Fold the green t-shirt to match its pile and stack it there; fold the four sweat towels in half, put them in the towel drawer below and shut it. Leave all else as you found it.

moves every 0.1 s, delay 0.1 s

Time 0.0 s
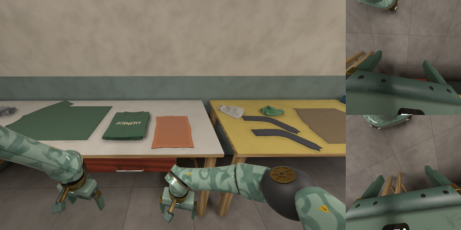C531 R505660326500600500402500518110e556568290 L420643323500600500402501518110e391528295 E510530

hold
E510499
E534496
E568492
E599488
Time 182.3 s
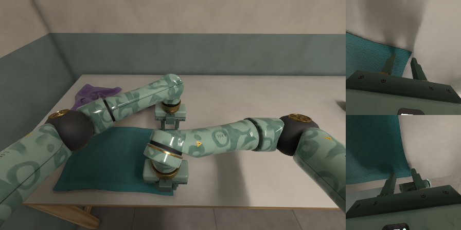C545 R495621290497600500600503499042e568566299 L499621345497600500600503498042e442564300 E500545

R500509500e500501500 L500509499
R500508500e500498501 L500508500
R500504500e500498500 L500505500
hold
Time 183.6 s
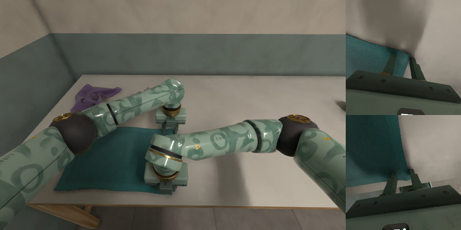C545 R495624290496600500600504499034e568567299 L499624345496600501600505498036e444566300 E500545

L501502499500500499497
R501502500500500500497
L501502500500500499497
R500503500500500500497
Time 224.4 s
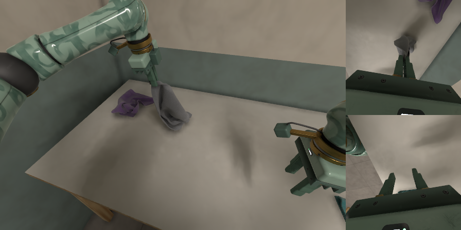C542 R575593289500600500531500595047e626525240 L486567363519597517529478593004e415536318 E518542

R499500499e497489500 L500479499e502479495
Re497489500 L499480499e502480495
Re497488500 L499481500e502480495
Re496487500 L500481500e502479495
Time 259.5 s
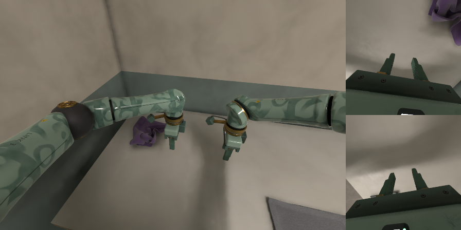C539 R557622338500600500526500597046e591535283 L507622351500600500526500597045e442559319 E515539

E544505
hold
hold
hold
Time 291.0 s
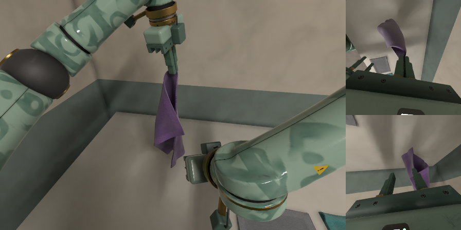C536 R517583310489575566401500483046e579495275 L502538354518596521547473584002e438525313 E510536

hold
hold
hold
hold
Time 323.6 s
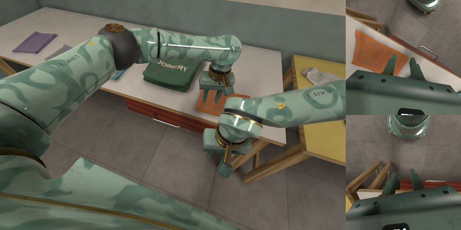C555 R534614289500600500400500510036e595524275 L539614344500600500400500510035e468546327 E522555

R508496502501508500500 L490500500504507501500
R512494502501512500500 L484500500506512501500
R514493503501515500500 L480500500508515501500
R515492505501516500500 L479501500509516501500
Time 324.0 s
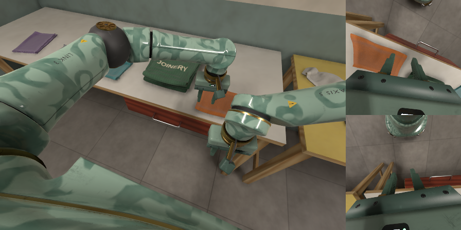C555 R538612290500600501403500524053e598523273 L533614344500600507403498524044e464546328 E522555

R515492505501516500500 L480502500508516501500
R515493505501517500500 L480503500508516501500
R514493505501517500500 L480504500508516502500
R514493506501516500500 L481505501509516502500
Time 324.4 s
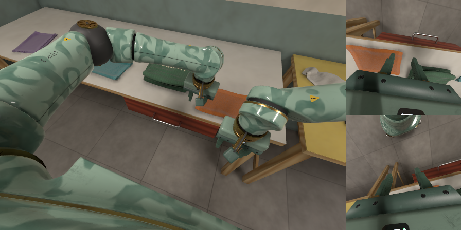C555 R544609293500600503412499548060e604522269 L525615344502598520412492546044e453546330 E522555

R514493507500516500500 L482505501509516501500
R514493507500516500500 L482505500508516501500
R513493507501516500500 L482505500508516502500
R513493507501517500500 L483505501508516502500
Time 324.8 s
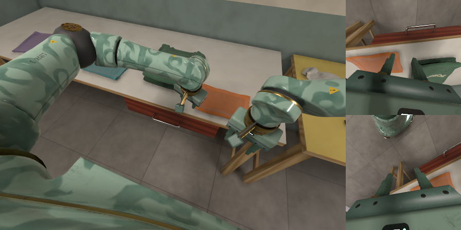C555 R550606296500600503426498568060e609521264 L517617345507594532426484565044e443547331 E522555

R513494508501517499500 L483505501508516501500
R512494509501516499500 L484506501508516501500
R511494509501516500500 L484506501509516501500
R510494509501516501500 L484506501510515503500
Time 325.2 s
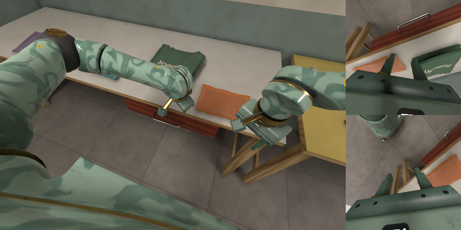C555 R556603300502600504446497584060e611521262 L510620346514590541444473578044e433550329 E522555

R510494510501516501500 L484507501511513506500
R510495510501516500500 L484508502512511507500
R511495510501515500500 L483509503513511507500
R510494510501515500500 L483510502513512507500
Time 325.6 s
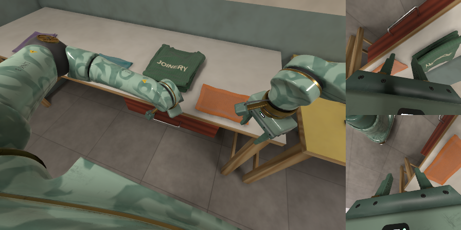C555 R560601304502600505468495595060e613521260 L503623346517583553462455581044e426552328 E522555

R510494511501515501500 L484511502513511507500
R510495511502515501500 L485512502512511507500
R511495511501516500500 L486513502512511507500e493506496
R510495512501516500500 L486514502513511507500e493507496
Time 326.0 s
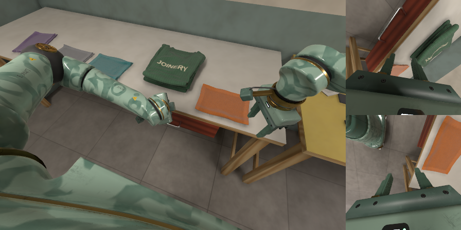C555 R565599308502600507488494599060e614521258 L497627347519574564479439577044e421556325 E522555

R509495512501515501500 L486515502513512507500e494508496
R510496512501515501500 L486515502513512507500
R510495512501516500500 L487516502513511507500
R509495512501516500500 L488516501512511507500e492514492
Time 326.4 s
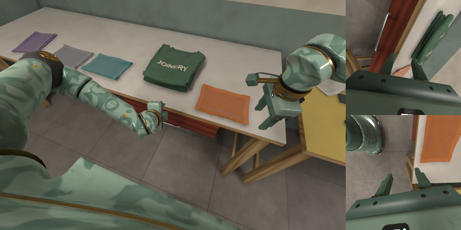C555 R569597314502600507512493599060e615521258 L491634348524563574499424565044e419559324 E522555

R508496512501515501500 L488516501512511507500e491515491
R506497510501511501500 L490513501510509505500e493512492
R505498507501508500500 L494509501507506503500e495508494
R503498503 L497504500503503502500e497504497
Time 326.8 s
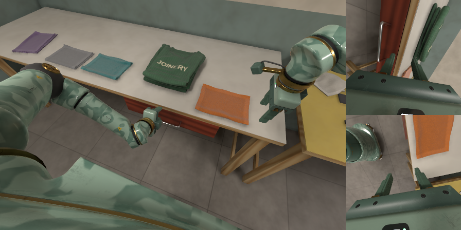C555 R573595319503600508534492594060e614522259 L486641349531551580516414548044e416565320 E522555

hold
hold
R500500500
L500500500
R500504500e501505501 L500505499e490514491
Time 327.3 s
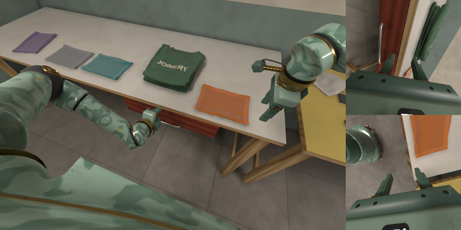C555 R573595320503600508536491593060e614522259 L486642349532550581518414547044e415566319 E522555

R500512500e502513502 L500512499e480531482
R500519499e504521503 L499519499e478541479
R500524500e505526503 L500524499500501500500e482543479
R500525500e504526504 L500526499e487540482
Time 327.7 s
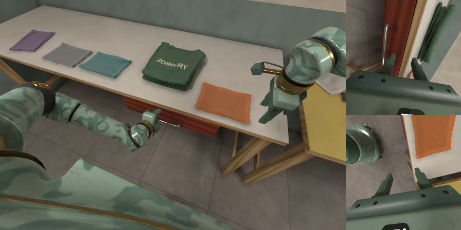C555 R573596318503600508536491593060e614522259 L485643347531551580518414547044e408572312 E522555

R500523500e504524504 L500524500e491536485
R500520500e504522504 L500520499e493532488
R500519500e504521504 L500518499e493529490
R500518499e504521503 L501517499e494529491
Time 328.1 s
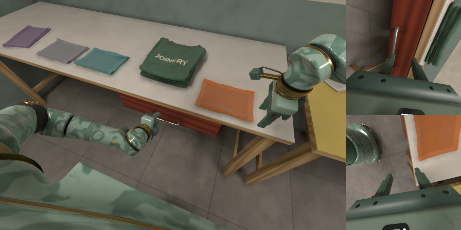C555 R572598315503600508536491593060e615524257 L484645344531551580518414547044e403579302 E522555

R500518499e505522503 L501519499e494530489
R500518500e505522504 L501519499500501500500e494531487
R499517499e505521504 L501517499e494531486
R499513499e505519503 L500512500e494530485
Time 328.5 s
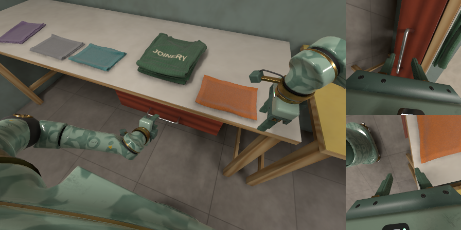C555 R570597312503600508536491593060e616524255 L482644341532551580519414547044e399583294 E522555

Re504512501 L501505500e495523484
Le498512488
hold
hold
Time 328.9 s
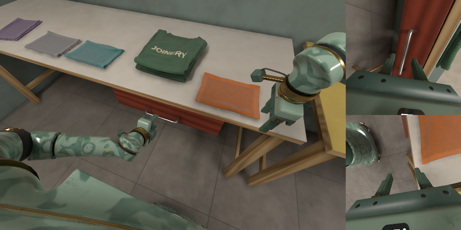C555 R569594310503600508536491593060e616525254 L482641339531551580519414547044e396588285 E522555

hold
L503504508
R500500499 L506508515501500499500
L508509518
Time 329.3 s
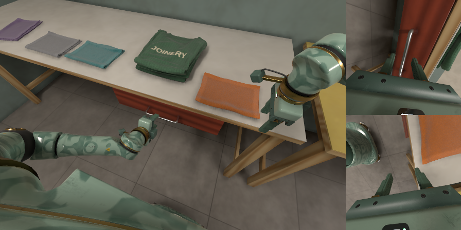C555 R569594310503600508536491593060e616525254 L483643342532550581518414547044e397589286 E522555

L508509519
L508509518
L507508517
L504504510
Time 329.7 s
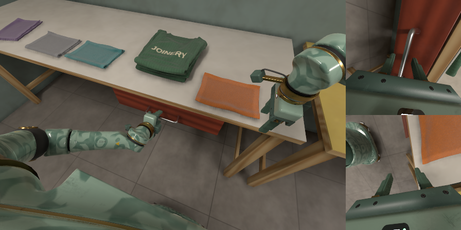C555 R569594310503600508536491593060e616525254 L486647350532550581518413546044e402591289 E522555

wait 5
L500500499
hold
hold
L500500499500500500460
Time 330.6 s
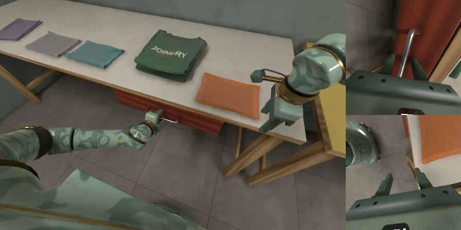C555 R569594310503600508536491593060e616525254 L487647351532550581518413546044e404592290 E522555

L500500499500500500460
L500500500500500500460
L500500500500500500488
hold
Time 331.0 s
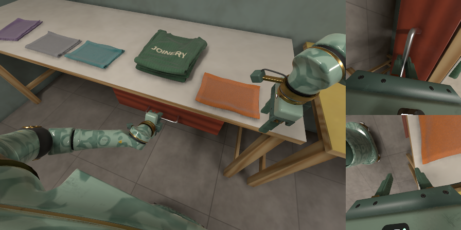C555 R569594310503600508536491593060e616525254 L487648351532550581517413547012e404592290 E522555

hold
L498500494
L495500488
L492500479
L490500474e488497491
